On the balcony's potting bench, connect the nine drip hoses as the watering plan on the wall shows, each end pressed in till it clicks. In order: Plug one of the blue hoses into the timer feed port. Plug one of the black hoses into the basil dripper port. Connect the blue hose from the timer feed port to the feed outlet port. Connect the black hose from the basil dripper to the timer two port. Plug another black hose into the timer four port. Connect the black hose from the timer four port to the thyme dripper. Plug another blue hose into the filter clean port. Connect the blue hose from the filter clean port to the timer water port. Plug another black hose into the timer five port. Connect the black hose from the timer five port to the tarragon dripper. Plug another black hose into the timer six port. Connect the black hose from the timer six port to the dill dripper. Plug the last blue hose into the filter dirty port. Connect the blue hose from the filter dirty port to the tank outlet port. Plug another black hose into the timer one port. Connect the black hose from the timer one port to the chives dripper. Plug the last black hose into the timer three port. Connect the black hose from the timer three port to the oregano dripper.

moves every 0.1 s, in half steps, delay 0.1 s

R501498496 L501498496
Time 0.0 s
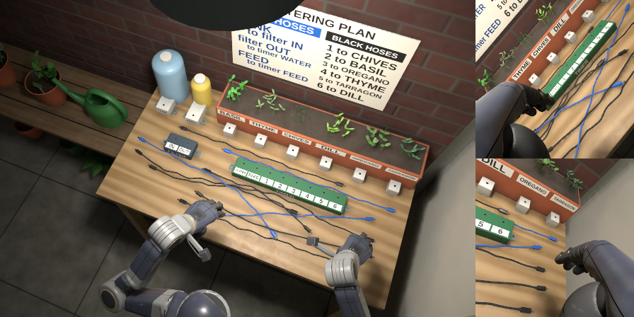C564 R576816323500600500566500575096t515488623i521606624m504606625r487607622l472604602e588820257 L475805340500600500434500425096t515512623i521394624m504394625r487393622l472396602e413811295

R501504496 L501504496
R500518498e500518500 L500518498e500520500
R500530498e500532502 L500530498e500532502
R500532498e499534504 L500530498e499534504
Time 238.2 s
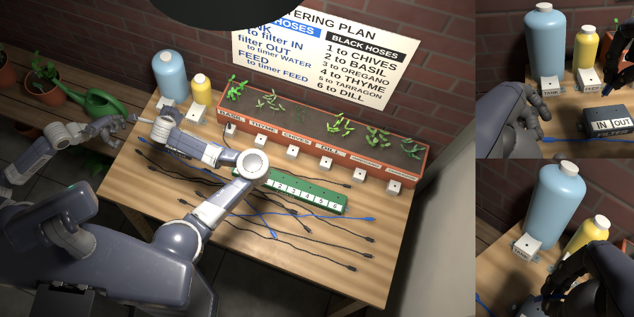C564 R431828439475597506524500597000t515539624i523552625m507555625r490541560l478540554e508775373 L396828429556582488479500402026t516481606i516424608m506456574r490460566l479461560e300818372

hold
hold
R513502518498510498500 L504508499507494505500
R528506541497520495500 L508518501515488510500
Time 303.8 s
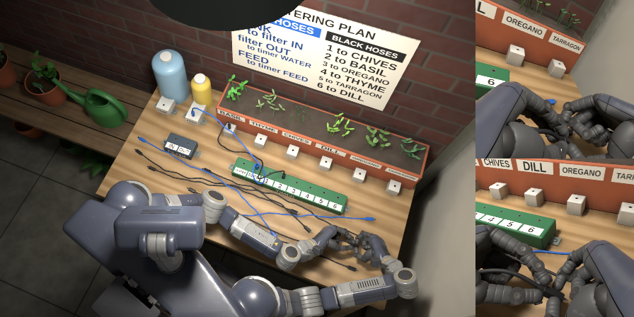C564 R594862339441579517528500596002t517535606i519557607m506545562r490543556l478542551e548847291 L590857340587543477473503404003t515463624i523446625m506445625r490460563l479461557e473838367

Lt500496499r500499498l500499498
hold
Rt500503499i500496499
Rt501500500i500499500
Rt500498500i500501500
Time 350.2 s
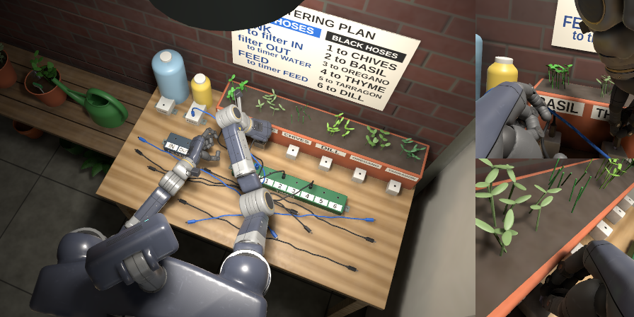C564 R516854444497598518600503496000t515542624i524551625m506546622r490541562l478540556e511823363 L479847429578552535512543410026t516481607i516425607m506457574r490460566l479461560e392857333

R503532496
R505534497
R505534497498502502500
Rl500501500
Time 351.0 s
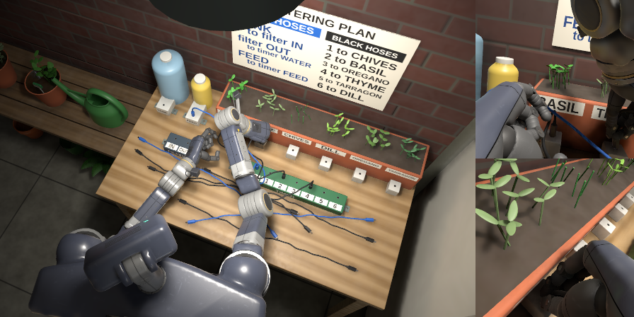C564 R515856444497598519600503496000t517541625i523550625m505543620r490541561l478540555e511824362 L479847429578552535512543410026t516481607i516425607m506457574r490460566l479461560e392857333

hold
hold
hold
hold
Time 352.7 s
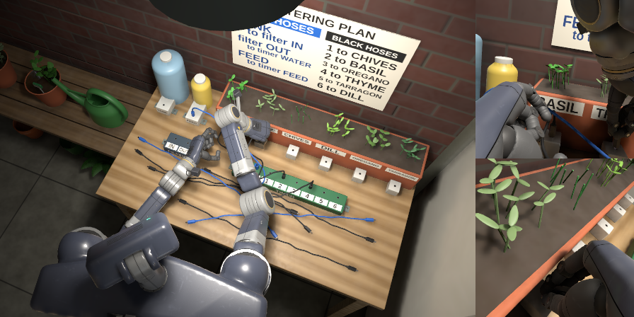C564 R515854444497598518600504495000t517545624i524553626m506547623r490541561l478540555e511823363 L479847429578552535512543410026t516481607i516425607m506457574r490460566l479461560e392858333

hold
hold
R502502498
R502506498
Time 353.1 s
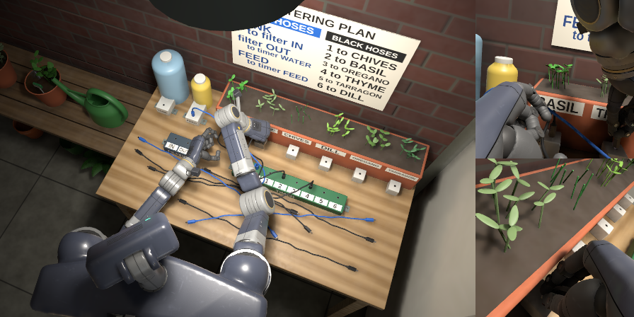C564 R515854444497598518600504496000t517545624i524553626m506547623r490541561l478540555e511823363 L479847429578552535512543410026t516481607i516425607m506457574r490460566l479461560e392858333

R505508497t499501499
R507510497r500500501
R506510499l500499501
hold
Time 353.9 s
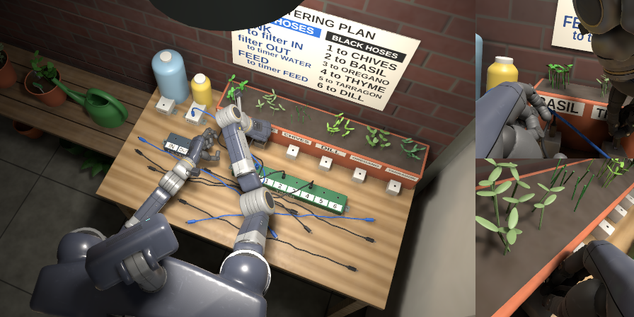C564 R516855445497598518600504496000t517543624i524552626m505545621r490541562l478539556e512823363 L479847429578552535512543410026t516481607i516425607m506457574r490460566l479461560e392858333

R505518495t499503499
R505522495r500500499
R505528495l501501499
hold
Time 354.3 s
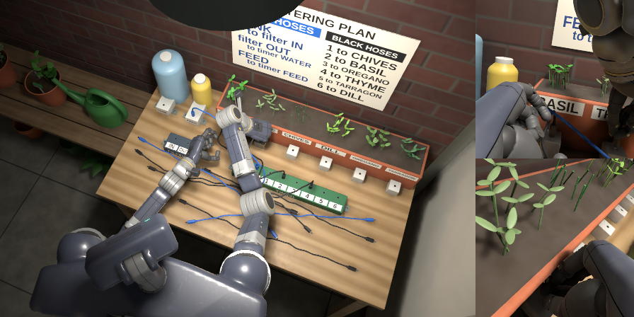C564 R516855445497598519600503496000t517543624i524552625m505544621r490541562l478539556e512823363 L479847429578552535512543410026t516481607i516425607m506457574r490460566l479461560e392858333

R503526494
R503524494
hold
hold
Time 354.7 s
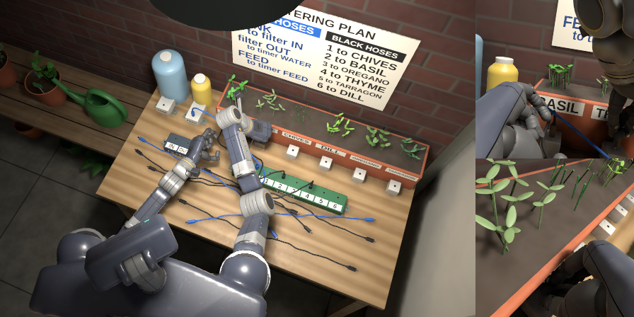C564 R516855444498598519600503496000t517543624i524552626m505543620r490541561l479540555e512823363 L479847429578552535512543410026t516481607i516425607m506457574r490460566l479461560e392858333

R503530494
R503536494
R503538494
R503538494
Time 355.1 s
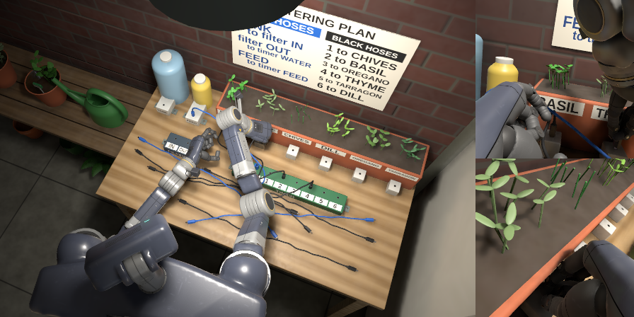C564 R517856444498598519600503496000t517543624i525553626m505540618r490541561l479540555e512824362 L479847429578552535512543410026t516481607i516425607m506457574r490460566l479461560e392858333

R503536494
hold
hold
hold
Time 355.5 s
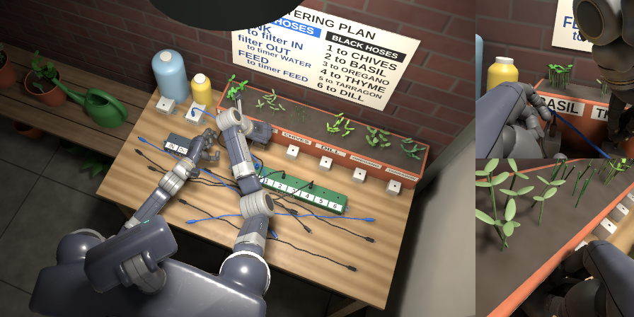C564 R517857444498598520600503496000t517543624i525554626m505539618r490541561l479540555e512824362 L479847429578552535512543410026t516481607i516425607m506457574r490460566l479461560e392858334

hold
hold
hold
hold
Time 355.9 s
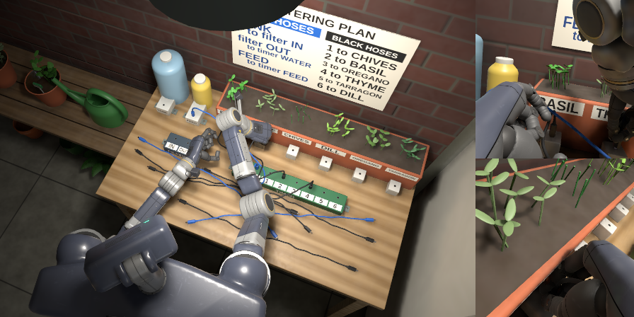C564 R517857444498598520600503496000t517543624i525554626m505539618r490541561l479540555e512824362 L479847429578552535512543410026t516481607i516425607m506457574r490460566l479461560e392858334

hold
R498534498
R496534497
R496538497
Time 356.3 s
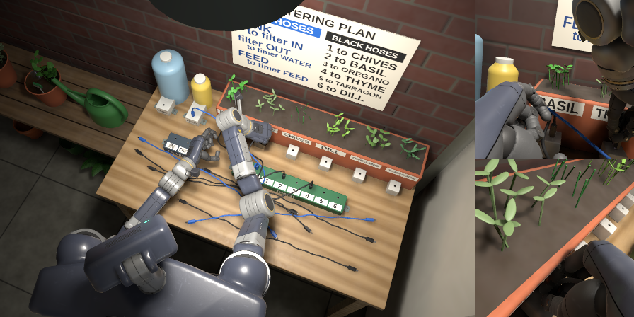C564 R517857444498598520600503496000t517543624i525554626m505539618r490541561l479540555e512824362 L479847429578552535512543410026t516481607i516425607m506457574r490460566l479461560e392858334

R496542497
hold
hold
hold
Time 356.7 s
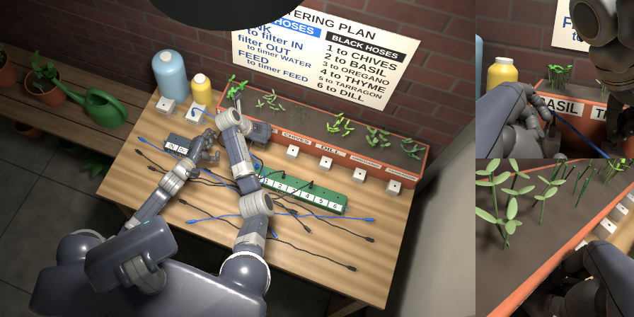C564 R516857444499598520600502496000t517543624i525554626m505539618r490541561l479540555e511824362 L479846429578552535512543410026t516481607i516425607m506457574r490460566l479461560e392858334

hold
R497540495l500500501
R492540497t498503499
hold
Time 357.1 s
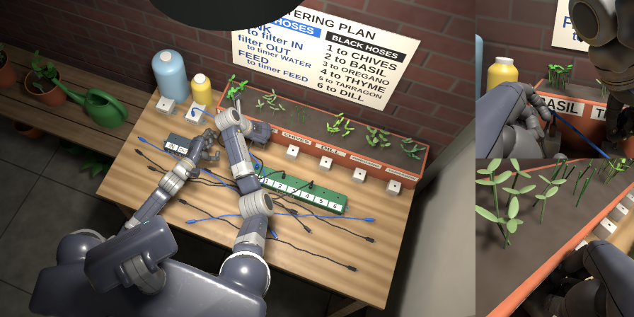C564 R516857444499598520600502496000t517543624i526555626m505539618r490541561l479540555e511824362 L479847429578552535512543410026t516481607i516425607m506457574r490460566l479461560e392858334

hold
hold
hold
hold
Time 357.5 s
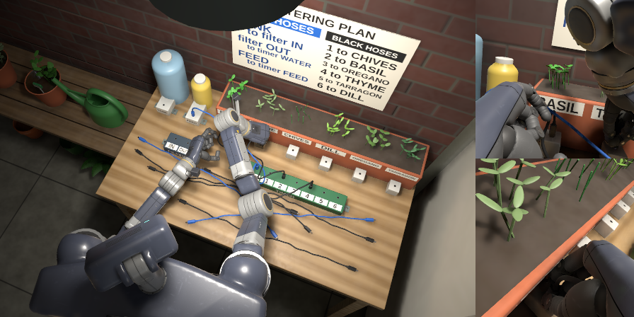C564 R515859444498598519600503496000t517544624i527558627m505540619r490541561l478540556e510824362 L479847429578552535512543410026t516481607i516425607m506457574r490460566l479461560e392858334

hold
hold
hold
R501526494
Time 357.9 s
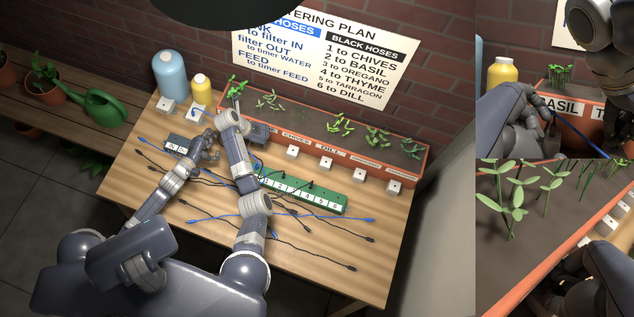C564 R515859444498598519600503496000t517544624i527558627m505540619r490541561l478540556e510824362 L479847429578552535512543410026t516481607i516425607m506457574r490460566l479461560e392858334

R503526490
R503528490
R501530492
R501520494
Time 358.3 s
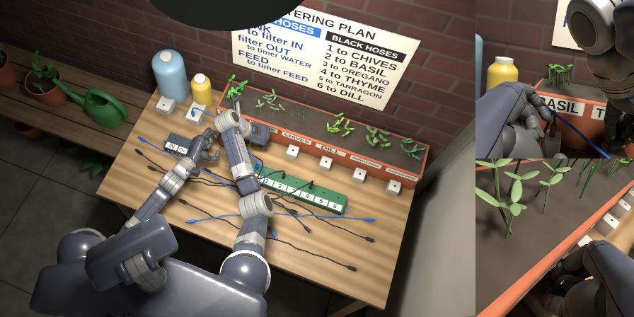C564 R515861444498598519600503496000t517543624i527558627m505542620r490541561l478540556e511826361 L479847429578552535512543410026t516481607i516425607m506457574r490460566l479461560e392858334

R501522494
hold
hold
hold
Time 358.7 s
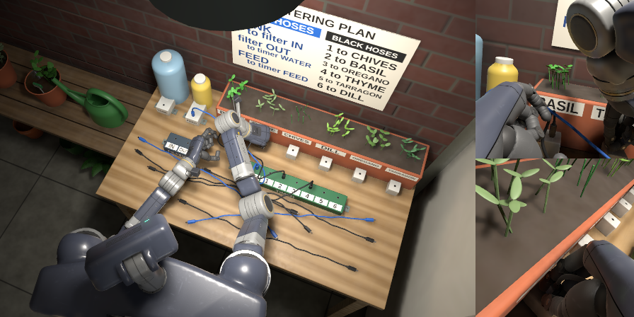C564 R515861444498598519600503496000t517543624i527558627m505542620r490541561l478540556e511826361 L479847429578552535512543410026t516481607i516425607m506457574r490460566l479461560e392858333

hold
hold
hold
R501510496
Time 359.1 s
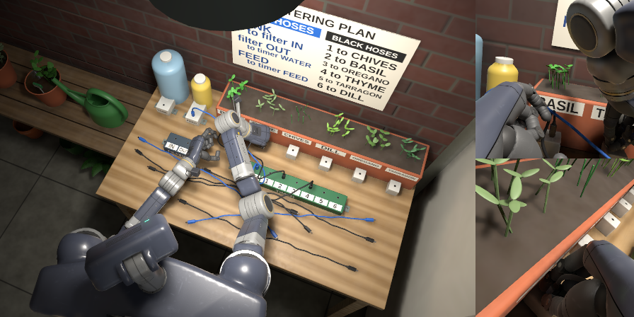C564 R515861444498598519600503496000t517543624i527558627m505542620r490541561l478540556e511826361 L479847429578552535512543410026t516481607i516425607m506457574r490460566l479461560e392858333

R500500498t498501500i497493498m501510505r500500501
R500498498t498495500i498498498m501515505r500500502l500500501
R503498496t498489500i498504498m501520505r500500505l500500502
R505498497t498488500i498504498m501520505
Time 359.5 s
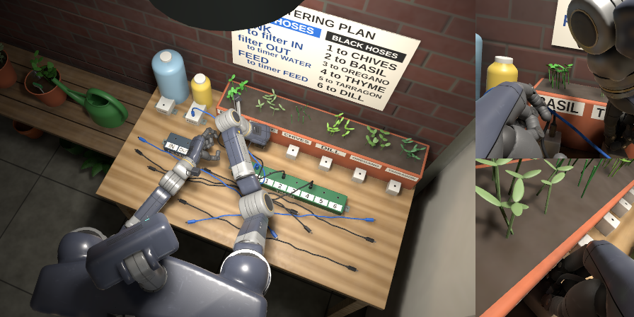C564 R515861444497598518600504496000t517543624i527559627m505543620r490541562l478540556e511825362 L479847430578552535512543410026t516481607i516425607m506457574r490460566l479461560e392858333

R509496497i498503498m501519505r500500502l500500502
R512488500i497501499m501519506r500500501
R516476500i497499499m502520506
R514470500m502522507l501499501
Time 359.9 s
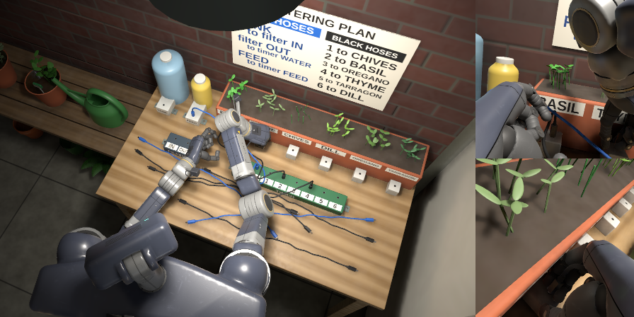C564 R515859443497598517600504496016t515531624i525567626m505557623r490541566l478540559e512825362 L479847429578552535512543410026t516481607i516425607m506457574r490460566l479461560e392858333

R508468501i498495499m502514504
R504476503i498496499
R500488502m502499500
Rm502496499
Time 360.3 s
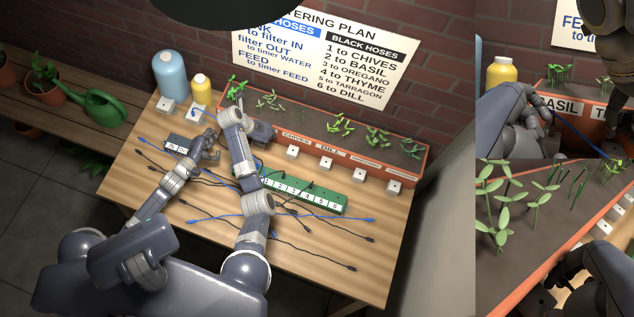C564 R517855443497598518600504495023t515531624i523562624m505575628r490541566l479539559e512824362 L479847429578552535512543410026t516481607i516425607m506457574r490460566l479461560e392858333

Rm502494498
Ri499501501m502492498
Rm502490497r500499500
Ri500503501m502489497
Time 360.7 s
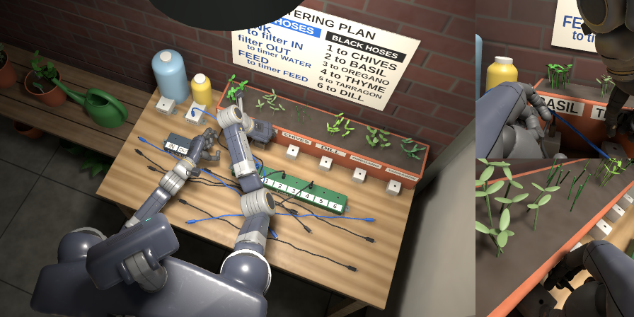C564 R517854443497598518600504495022t515531624i523561624m505573628r490540566l479539559e512824363 L479847429578552535512543410026t516481607i516425607m506457574r490460566l479461560e392858333

Rm502488496
Ri500505501m502487496
Ri500506502m502486496
Ri500508502m502485495r500501500
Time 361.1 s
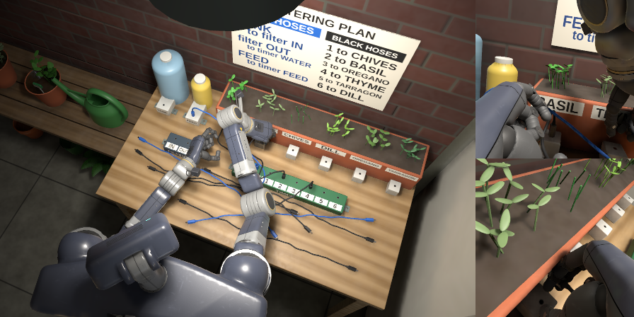C564 R517854443497598518600504495019t515531624i523558624m506570627r490540566l479539559e512824363 L479847429578552535512543410026t516481607i516425607m506457574r490460566l479461560e392858333

Rm501484494
Ri500510503m501484494
Ri500512503m500483493
Ri500513503m500482492
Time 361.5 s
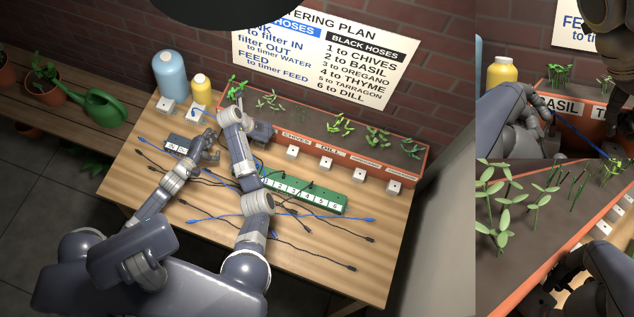C564 R517854443497598518600504495018t515531624i523557624m507569627r490540566l479539559e512824363 L479847429578552535512543410026t516481607i516425607m506457574r490460566l479461560e392858333

Ri500514503m500481492
R500498500i500515503m500481492
Ri500516503m500480491
Ri500517503m500480491
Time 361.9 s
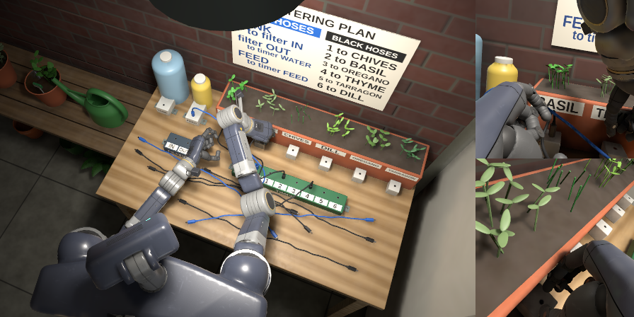C564 R517854444497598518600504495017t515531624i523558624m506568627r490540566l479539559e512824363 L479847429578552535512543410026t516481607i516425607m506457574r490460566l479461560e392858333

Ri500518503m500479490
R500492498i500519503m500478490 L496498499
R497474493500496500500i500520503m500478489 L482490499
R492456485500494500500i499521503m499477489 L465482501
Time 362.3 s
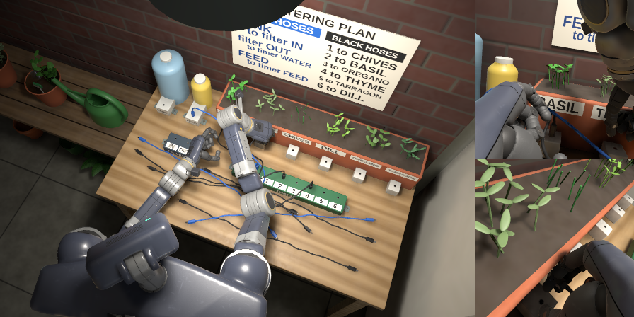C564 R517853443497598518600504496018t515531624i524558625m507568627r490540566l479539559e512823363 L478847430578552535512542410026t516481607i516425607m506457574r490460566l479461560e391858333

R484446469502488500500i499522502m499476488 L451476505e474496500
R476444456504482501500i499522502 L443472505e467494503
R460450445504474503500i498522502m498475487 L439468505
R447460439504466503500i498524504e496538473 L439470505
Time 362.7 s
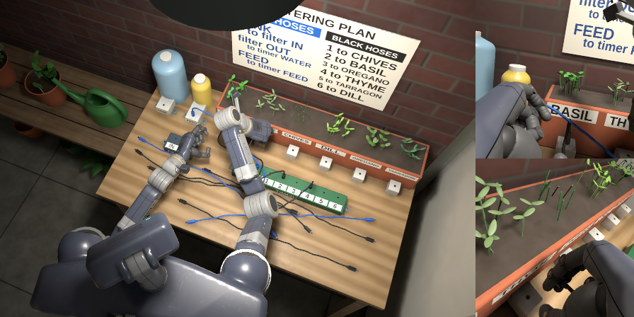C564 R514843438495598520600504505018t515531624i524559624m508568626r490540566l479539559e515826361 L469842431578552535512543410026t516481607i516425607m506457574r490460566l479461560e387857332

R440474442506464503500i497522503m499477488e454554467 L441474505498500502500
R437486448506468503500i498506500m502494496e429558463 L443476505497498504500
R433494449504468501500i498497499m501502501e439548464 L441482503497498506500
R425498448504466501500i499492500m502506504e455538463 L435486502495496507500
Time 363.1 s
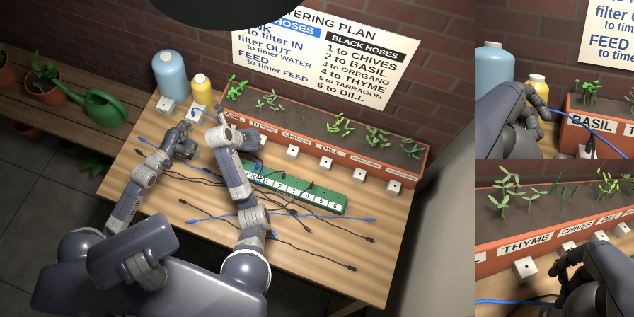C564 R501837426487597522595506530017t515531624i522583627m505543614r490540566l479539559e507837353 L456836432577553535512542410026t516481607i516425607m506457574r490460566l479461560e381856332

R423500448506464503500i499488499m503510506e467532463 L433490500492494511500
R423500448506464503500i500487499m504513507e481528467 L436496498490494515500
R423500448506464503500i500486498m505515508 L436498498487494516500
R421500449506464503500i499486498m505516508 L433498500487492516500
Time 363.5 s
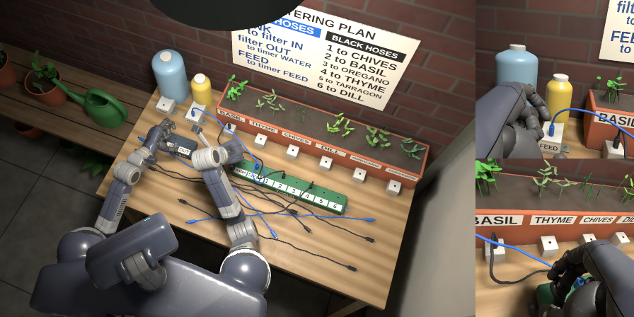C564 R484837414481596521584505555016t515531624i522576627m507548618r490540566l479539559e500844345 L441835432571561535512537408026t516481607i516425607m506457574r490460566l479461560e376855331

R420502451506464503500i500493499m500510504 L433500500489492517500
R416508451506464503500i501495499m498506502 L436500498489494517500
R416522455506466503500i501499500 L436498498489494517500e466482513
R415538463503470505500m498500500 L434498498489492517500e464480513
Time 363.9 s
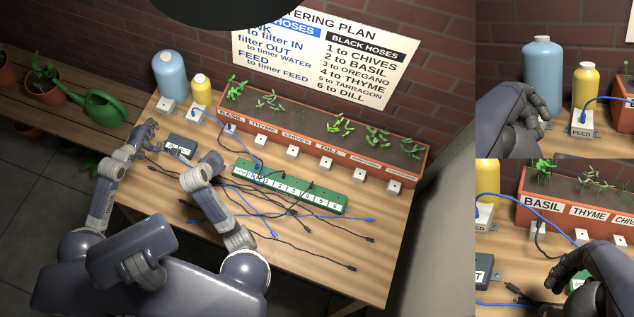C564 R465837403473594519565503576018t515531624i523563625m508563625r490540566l479539559e497849338 L426836432561573532513530406026t516481607i516425607m506457574r490460566l479461560e371853333

R415550471503474505500 L434500498487492516500
R418558477504476503500 L436500498487492516500
R422562480504480503500 L436500498489494517500
R428562481504482503500 L436500498489494517500
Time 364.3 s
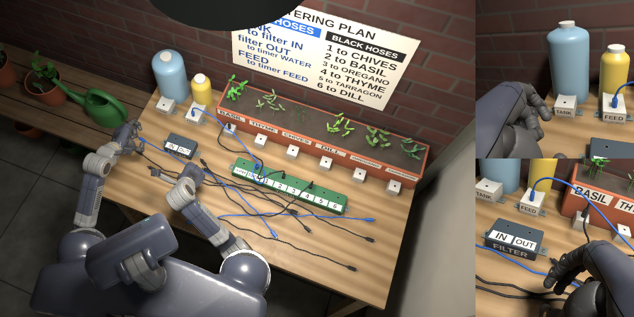C564 R444850396467593515546502589018t515531624i524563625m507563625r490540566l479539559e496854328 L408836432548583528516523404026t516481607i516425607m506457574r490460566l479461560e362848335

R450560486504486501500 L439498499489492517500
R475558492502492500500 L443498499490494515500e468476511
R492552497 L454500499492494511500e472478508
R498544498 L466500497495496509500
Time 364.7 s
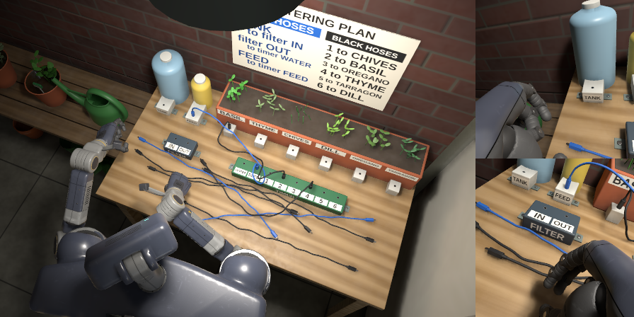C564 R434862393466593514538500592018t515531624i524563625m507563625r490540566l479539559e497856323 L395836431538589523518517403026t516481607i516425607m506457574r490460566l479461560e357844337

R502528498 L482498497497498506500
hold
L502498498
hold
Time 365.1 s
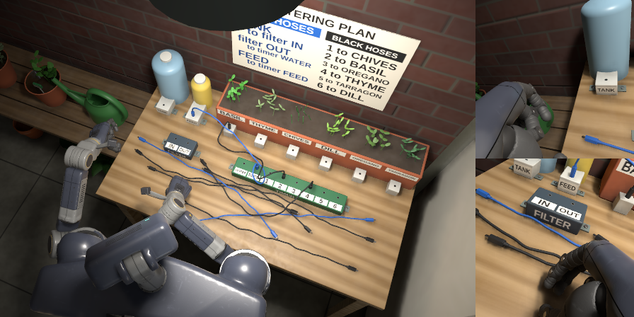C564 R434868393465593514538500592018t515531624i524563625m507563625r490540566l479539559e498857319 L390837431534591521519515403026t516481607i516425607m506457574r490460566l479461560e355842337

Rt500496500i500503500m500503500 Lt500498500i500502501
R501484496t500494500i500505500m500505500 L519498497499510504500t501490500i501510501
R501468496t500495500 L539496494501520508500t500498500i500502500m500500499r500500499l500500499
R504458499 L556494492500528510500t500501500i500502500m500499500r500501500l500499500
R506450501502500502500 L566494492502534510500t501496500i501504500m500500501r500501500
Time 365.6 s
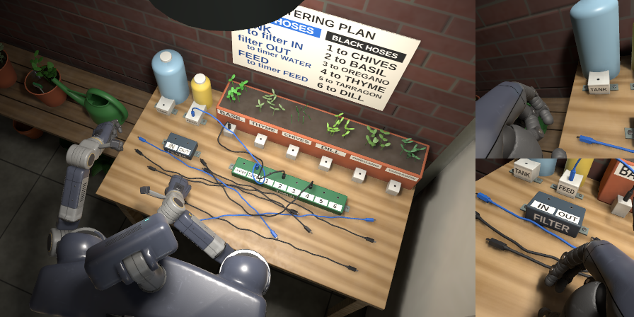C564 R434865393465593514538500592027t515526624i524567625m507568625r490540566l479539559e497857321 L394837431533593519512516402017t517476607i517431608m506457574r490460566l479461560e354841339

R512446502503502505500 L568494492502536510500t500502499i501504499m499500500r500500499
R520448503503506507500 L568494492502536510500t500500499i500502500m500501500r500499500e497476536
R531452507506508511500 L568492492502534512500t500497500i500502500l500501500e496472538
R541458510508510515500 L568492492502534512500t500496500
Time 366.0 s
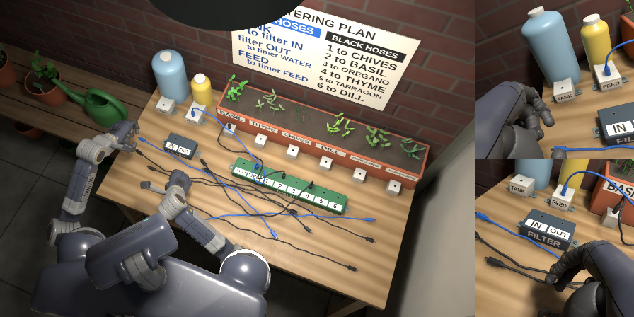C564 R436854394463591516540500592028t515525624i524568625m507568625r490540566l479539559e496855325 L409836430529595512484517403018t517477606i518433607m506457574r490460566l479460560e354837346

R545470513510510516500 L568494492502536510500t500496500m500499500
R547480513510510516500 L568494490502536510500t500500499i500502499m500499500
R547486513509512518500 L568494490502536510500t500498499i500504498m500499498r500500498l501499498
R545492511511512518500 L568494492502536512500t500499500i500501500m500500501r500501500l501500500
